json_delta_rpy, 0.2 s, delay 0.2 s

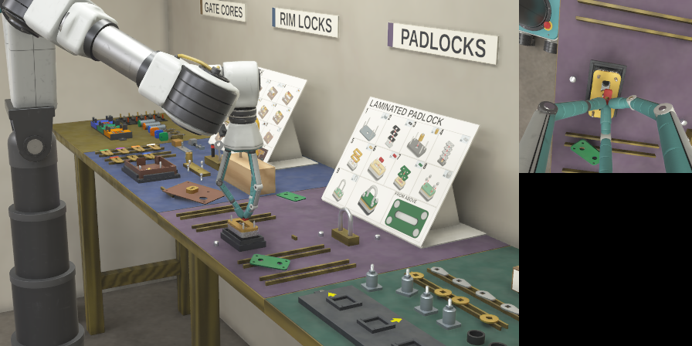R 424 -170 70, 1 0 -100, 97 -24 1, 2, tips 0 -6 200, 7 8 200, -4 3 199. Base. Camera -130 -1791 628, 33 91 -26, 94 -34 -1

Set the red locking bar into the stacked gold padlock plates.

{"arm": {"position": {"x": 0.0, "y": 0.1, "z": -0.5}, "grip": 0.00}}
